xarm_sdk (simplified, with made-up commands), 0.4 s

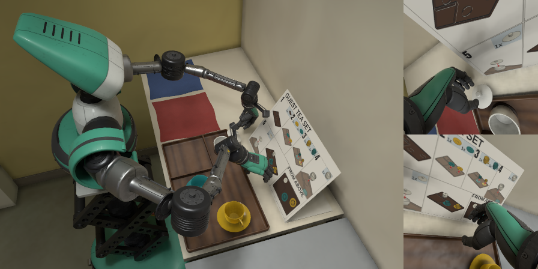R 521 -187 120, 6 10 -99, 94 -35 2, 45, tips 15 17 125, 21 77 125, 4 77 126, -13 77 122, -28 79 110. L 562 86 76, -55 0 -84, -78 -37 51, 34, tips 15 -22 125, 21 -71 125, 4 -71 125, -13 -71 122, -28 -74 109. Base. Camera 191 -834 1142, 13 65 -75, 96 -26 -5
right.set_servo_cartesian([521.4, -186.6, 119.9, 178.6, -6.7, 70.0])
right.set_gripper_position(397)
right.move_thumb(14.9, 17.0, 124.6)
right.move_index(21.0, 76.6, 125.4)
right.move_middle(4.0, 77.1, 125.7)
right.move_ring(-12.8, 77.4, 121.9)
right.move_little(-27.5, 79.1, 109.6)
left.set_servo_cartesian([561.9, 85.7, 75.6, 148.7, 11.8, -71.5])
left.set_gripper_position(302)
left.move_thumb(14.9, -22.1, 124.6)
left.move_index(21.4, -71.2, 125.3)
left.move_middle(3.9, -71.3, 125.5)
left.move_ring(-12.6, -71.5, 122.0)
left.move_little(-27.5, -73.9, 109.4)
base.move(0.0, 0.0, 0.0)

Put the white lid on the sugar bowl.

right.set_servo_cartesian([521.0, -199.5, 120.6, 178.6, -6.7, 70.0])
right.set_gripper_position(396)
right.move_thumb(14.8, 17.0, 124.6)
right.move_index(21.0, 75.8, 125.4)
right.move_middle(4.0, 77.4, 125.0)
right.move_ring(-12.8, 77.3, 121.9)
right.move_little(-27.5, 79.0, 109.6)
left.set_servo_cartesian([558.0, 83.6, 65.3, 148.7, 12.1, -71.2])
left.set_gripper_position(286)
left.move_thumb(14.9, -23.1, 124.6)
left.move_index(21.4, -70.2, 125.3)
left.move_middle(3.9, -70.3, 125.5)
left.move_ring(-12.6, -70.5, 122.0)
left.move_little(-27.5, -72.9, 109.4)
